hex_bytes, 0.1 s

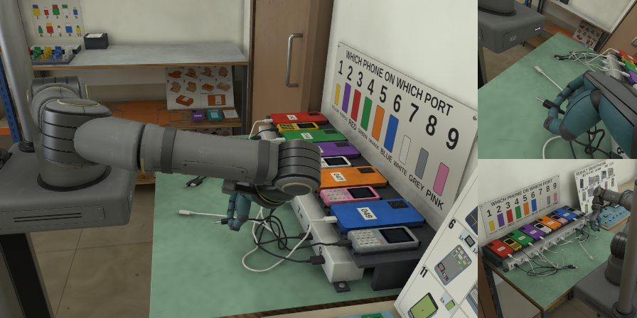R -9 427 565, -37 93 -4, -12 0 99, 0, tips 15 29 91, 16 45 92, 6 38 53. Base. Camera 502, 1 46 89, 100 -1 0

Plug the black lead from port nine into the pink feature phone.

7F57F87E58577FE71AFED800800800800800800800800800800800800
